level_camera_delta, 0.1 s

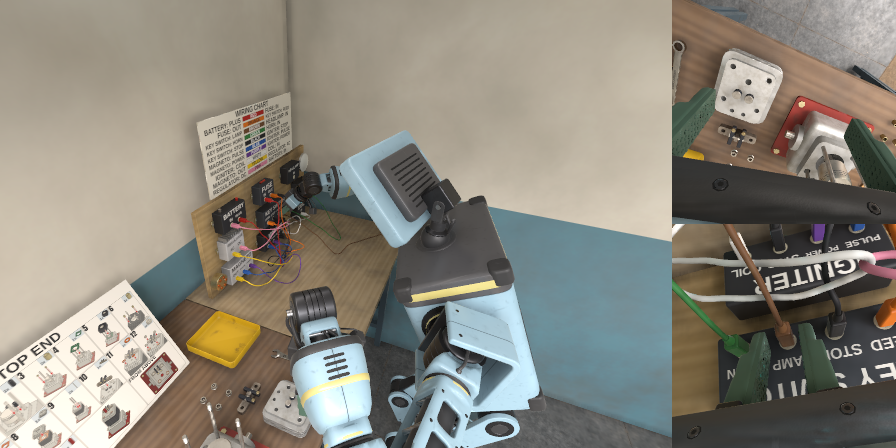R -198 708 1249, -61 76 23, -37 -1 -93, 26. L -25 642 426, 0 100 0, -19 0 -98, 110. Base. Camera 870, 2 52 85, 100 -4 0

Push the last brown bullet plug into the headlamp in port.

R506486497497500492500 L500500500 B500500500
